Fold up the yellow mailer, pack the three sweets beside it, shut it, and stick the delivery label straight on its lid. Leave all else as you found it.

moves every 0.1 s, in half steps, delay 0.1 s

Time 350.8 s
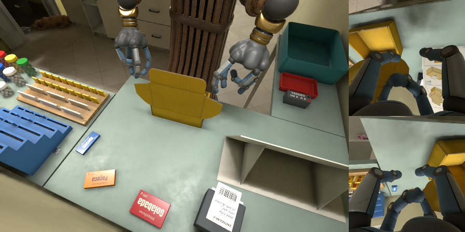C555 R455634402499587451543456421055t500468679i542500679m500542679r525500614e475584539 L551618362473594478591532525095t500557679i535500679m500443679r526500614e587582475

R554500494499492498500 L566500525500492500500 B511493477
R551500492499492498500 L564498523500492500500 B511493478
R550498493500490500500 L562498523499490498500 B511493478
R548498493500490500500 L560498522499492498500 B510494479
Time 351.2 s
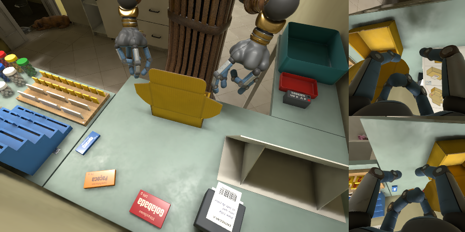C555 R455634403499587451543456421055t500468679i542500679m500542679r525500614e472585539 L551619362472594479591533525095t500557679i535500679m500443679r526500614e583579477

R545500495500492500500 L556500522500492500500 B509494480
R545498494499492498500 L552498519500492500500 B509495481
R541498496499494498500 L553498518500492500500 B509495483
R536498495500494500500 L547498517500494500500 B508495484
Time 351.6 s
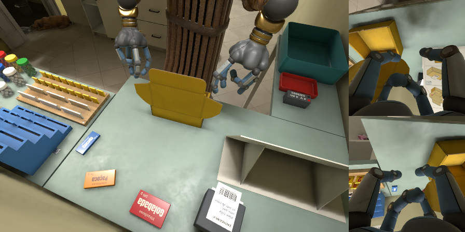C555 R455634403499587451543456421055t500468679i542500679m500542679r525500614e469585540 L550619362473594478591532525095t500557679i535500679m500443679r526500614e580576478

R534500496500494500500 L542500516500494500500 B507495485
R530500497500494500500 L538498514 B506496486
R528498498 L532498514500496500500 B505497488
R524498499500496500500 L528500512501496499500 B505497490
